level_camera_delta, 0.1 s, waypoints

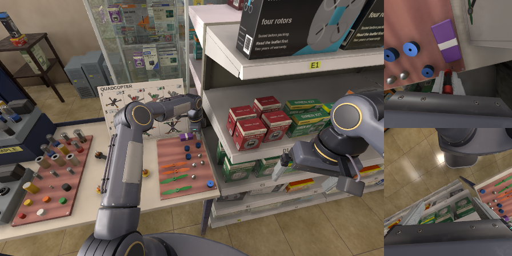R 275 395 198, 0 100 0, -97 0 23, 110. L 39 671 593, 17 98 -3, 19 0 98, 17. Base. Camera 700, 0 72 70, 100 0 0

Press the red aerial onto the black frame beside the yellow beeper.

R499500499500500500500 L481470500500484500483 B501500500
